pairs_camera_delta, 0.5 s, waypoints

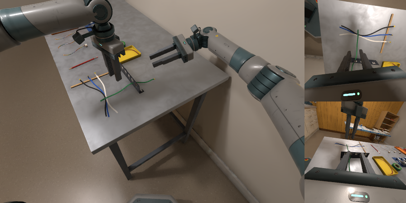R 6 -187 702, -93 37 8, -28 -82 50, 41. L -155 -110 644, 0 62 79, -74 -53 42, 34. Camera 556, 0 -62 -79

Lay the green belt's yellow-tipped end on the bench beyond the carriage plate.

R: position x=+0 y=+0 z=+0 rotation rx=+0.1 ry=-0.1 rz=+0.1 | L: position x=-27 y=+68 z=-3 rotation rx=+0.1 ry=-23.5 rz=-29.8 grip=-8
